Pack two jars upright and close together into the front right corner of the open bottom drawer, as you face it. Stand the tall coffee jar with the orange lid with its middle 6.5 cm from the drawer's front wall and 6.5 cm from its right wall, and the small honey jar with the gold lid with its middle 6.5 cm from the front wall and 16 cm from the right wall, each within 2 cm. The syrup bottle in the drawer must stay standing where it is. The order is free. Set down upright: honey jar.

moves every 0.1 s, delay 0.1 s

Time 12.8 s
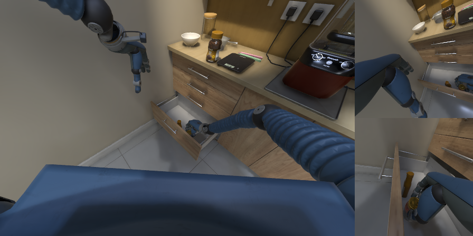C550 R526745404475597499475494597047t526538698i537612700m506611699r478606694e590594324 L452585389500600500495500400154t527517696i537333698m507332700r478331694e389452291

R499512499
R500508499
hold
hold
hold
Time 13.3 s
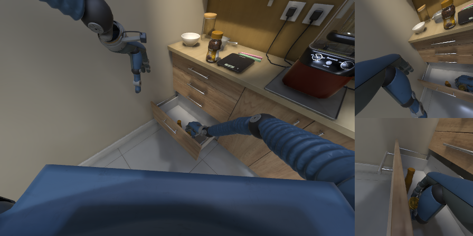C550 R526750405475597501476493597047t527538698i537612700m506611699r478606694e589599321 L452586389500600500495500400154t527517696i537333698m507332700r478331694e389452291

hold
Rt501513497i499491498m501496499
R500499498t499500500i500499500m500500501
Rt500499500i500502500m500502500r500502500
Rt500498500i500503500m500503500r500503500
Rt500498500i500504500m500504500r500505500
Rt499494500i500508500m500508500r500512500
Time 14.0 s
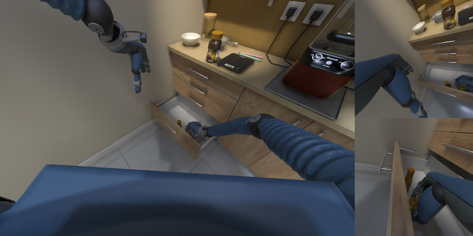C550 R527750405475597501476493597053t528534698i537614700m506613699r478608694e588599321 L452586389500600500495500400154t527517696i537333698m507332700r478331694e389452291

Rt499492500m500507500r500513500
Rt499495500
Ri500501500
Rm501501500
R499497499t500501500
R499492499
